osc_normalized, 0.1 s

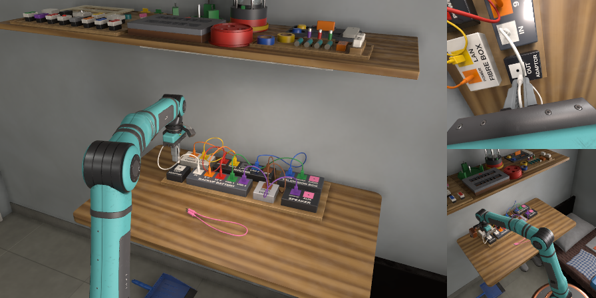R 718 346 97, 0 0 -100, -96 -27 0, 9. Base. Camera -248 -594 864, 71 52 -48, 59 -81 1

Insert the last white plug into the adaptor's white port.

[0.000, 0.000, 0.000, 0.000, 0.000, 0.000, 1.00, 0.000, 0.000, 0.000]
